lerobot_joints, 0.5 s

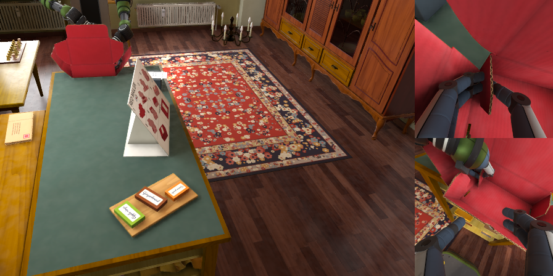R joints -38 -25 109 34 -46 57, 379 20 90, 74 23 -63, 49 -83 28, 66, tips 0 -42 145, 12 40 147, -12 42 146. L joints -3 -5 83 65 -49 52, 558 107 40, 65 -12 -75, 5 -98 19, 0, tips 0 7 144, 12 -6 144, -12 -7 146. Torso joints 738. Base. Camera 2434 101 942, -75 25 -61, 27 96 6
{"right_j1.pos": -38.0, "right_j2.pos": -24.6, "right_j3.pos": 108.6, "right_j4.pos": 34.0, "right_j5.pos": -45.6, "right_j6.pos": 57.1, "right_grip.pos": 52, "right_thumb_x.pos": 0.0, "right_thumb_y.pos": -41.9, "right_thumb_z.pos": 145.4, "right_index_x.pos": 11.5, "right_index_y.pos": 40.4, "right_index_z.pos": 146.6, "right_middle_x.pos": -11.5, "right_middle_y.pos": 41.6, "right_middle_z.pos": 146.4, "left_j1.pos": -3.2, "left_j2.pos": -5.0, "left_j3.pos": 82.6, "left_j4.pos": 65.1, "left_j5.pos": -49.3, "left_j6.pos": 51.6, "left_grip.pos": 0, "left_thumb_x.pos": 0.0, "left_thumb_y.pos": 7.2, "left_thumb_z.pos": 144.3, "left_index_x.pos": 11.5, "left_index_y.pos": -5.8, "left_index_z.pos": 144.2, "left_middle_x.pos": -11.5, "left_middle_y.pos": -7.1, "left_middle_z.pos": 145.6, "t1.pos": 737.7, "forward.pos": 0.0, "left.pos": 0.0, "turn_left.pos": 0.0}

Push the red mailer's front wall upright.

{"right_j1.pos": -36.3, "right_j2.pos": -22.7, "right_j3.pos": 102.8, "right_j4.pos": 38.6, "right_j5.pos": -44.4, "right_j6.pos": 48.1, "right_grip.pos": 53, "right_thumb_x.pos": 0.0, "right_thumb_y.pos": -41.6, "right_thumb_z.pos": 145.4, "right_index_x.pos": 11.5, "right_index_y.pos": 41.4, "right_index_z.pos": 146.5, "right_middle_x.pos": -11.5, "right_middle_y.pos": 41.2, "right_middle_z.pos": 146.4, "left_j1.pos": -3.2, "left_j2.pos": -4.4, "left_j3.pos": 80.6, "left_j4.pos": 65.8, "left_j5.pos": -49.4, "left_j6.pos": 50.9, "left_grip.pos": 0, "left_thumb_x.pos": 0.0, "left_thumb_y.pos": -21.5, "left_thumb_z.pos": 125.9, "left_index_x.pos": 11.5, "left_index_y.pos": 15.8, "left_index_z.pos": 132.9, "left_middle_x.pos": -11.5, "left_middle_y.pos": 16.5, "left_middle_z.pos": 132.3, "t1.pos": 737.0, "forward.pos": 0.0, "left.pos": -0.1, "turn_left.pos": 0.0}
